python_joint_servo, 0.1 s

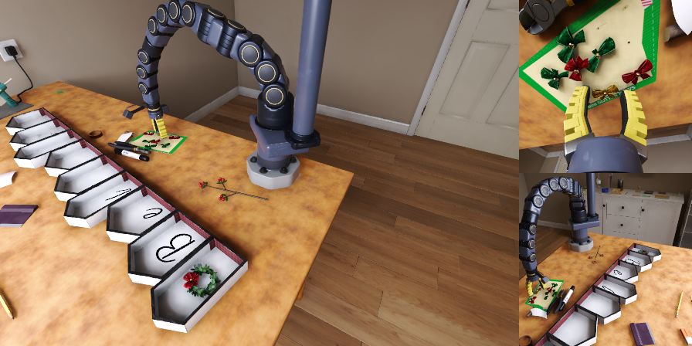R joints 24 22 17 18 -20 14 -62, 345 -320 773, 0 1 -100, 36 -93 -1, 44. Camera 223 647 1299, -21 -75 -63, -96 26 0
arm.servo_j([0.413, 0.388, 0.303, 0.309, -0.349, 0.238, -1.079])
arm.gripper.move(0.044)

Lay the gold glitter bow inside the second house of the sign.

arm.servo_j([0.407, 0.397, 0.306, 0.306, -0.337, 0.232, -1.090])
arm.gripper.move(0.043)
